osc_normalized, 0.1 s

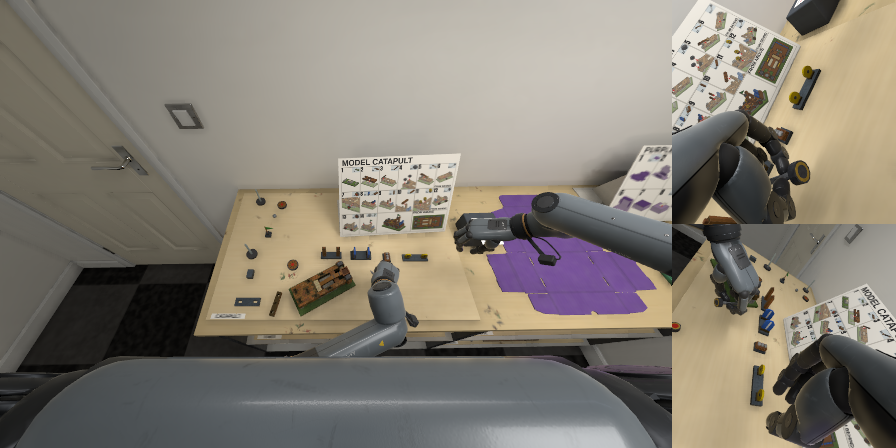R 433 -392 182, 1 0 -100, 42 91 0, 19, tips 17 29 124, 25 64 125, 6 65 125, -13 40 67. L 369 -145 72, 13 17 -98, -88 47 -3, 0, tips 16 -36 107, 24 -52 109, 6 -45 64, -14 -43 57. Base. Head 0 56. Camera 122 -2 773, 56 0 -83, 0 -100 0

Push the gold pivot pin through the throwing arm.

[0.000, 0.000, 0.000, 0.000, 0.000, 0.000, 0.61, 0.000, 0.000, 0.000, 0.000, 0.000, 0.000, 0.000, 0.000, 0.000, 0.000, 0.000, 0.000, 0.000, -0.006, -0.068, 0.000, 0.000, 0.000, 1.00, 0.000, 0.000, 0.000, 0.000, 0.000, 0.000, 0.000, 0.000, 0.000, 0.000, 0.000, 0.000, 0.000, 0.000, 0.000, 0.000, 0.000]
